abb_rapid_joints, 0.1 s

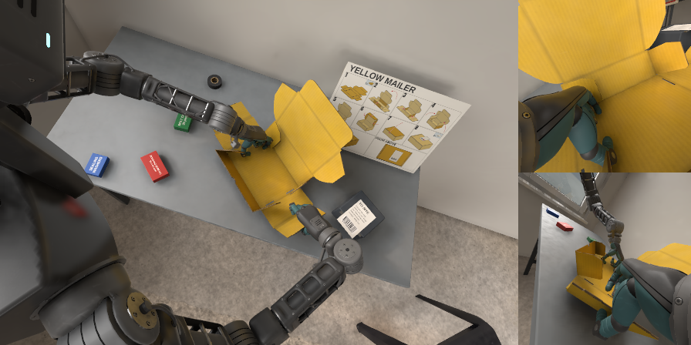R joints 15 37 -6 82 92 -87 -82, 496 -297 53, 4 31 -95, 12 94 31, 24, tips 16 16 107, 17 67 108, 6 44 75, -10 40 66. L joints 45 23 -72 86 31 -48 59, 558 -30 0, -8 -31 -95, -98 22 1, 31, tips 16 -16 107, 16 -79 108, 6 -44 74, -10 -40 66. Torso joints 311. Base. Camera 209 -273 913, 31 18 -93, 77 -62 14
T_ROB_R: MoveAbsJ [14.9,36.7,-6.0,82.2,91.7,-87.1,-81.8], vmax, fine, tool0;
T_ROB_R: g_MoveTo 23.8;
T_ROB_R: Set_thumb [15.9,16.3,106.8];
T_ROB_R: Set_index [17.3,66.6,107.7];
T_ROB_R: Set_middle [6.2,43.6,74.8];
T_ROB_R: Set_ring [-10.1,40.3,66.5];
T_ROB_L: MoveAbsJ [44.9,23.1,-71.6,85.7,30.9,-48.2,59.1], vmax, fine, tool0;
T_ROB_L: g_MoveTo 30.6;
T_ROB_L: Set_thumb [16.0,-15.7,106.8];
T_ROB_L: Set_index [15.8,-78.8,107.7];
T_ROB_L: Set_middle [6.5,-43.8,74.1];
T_ROB_L: Set_ring [-10.0,-40.1,65.5];
Set_torso [310.8];
Set_base [0.0,0.0,0.0];

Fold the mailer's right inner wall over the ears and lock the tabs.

T_ROB_R: MoveAbsJ [14.7,37.2,-6.3,82.9,91.1,-87.1,-81.0], vmax, fine, tool0;
T_ROB_R: g_MoveTo 21.3;
T_ROB_R: Set_thumb [15.7,16.2,106.4];
T_ROB_R: Set_index [18.3,61.6,107.7];
T_ROB_R: Set_middle [6.2,43.7,74.8];
T_ROB_R: Set_ring [-10.1,40.3,66.6];
T_ROB_L: MoveAbsJ [43.8,22.9,-72.1,84.8,30.5,-47.7,59.6], vmax, fine, tool0;
T_ROB_L: g_MoveTo 32.4;
T_ROB_L: Set_thumb [16.9,-13.7,105.8];
T_ROB_L: Set_index [14.0,-79.8,110.7];
T_ROB_L: Set_ring [-10.0,-40.1,65.0];
Set_torso [309.9];
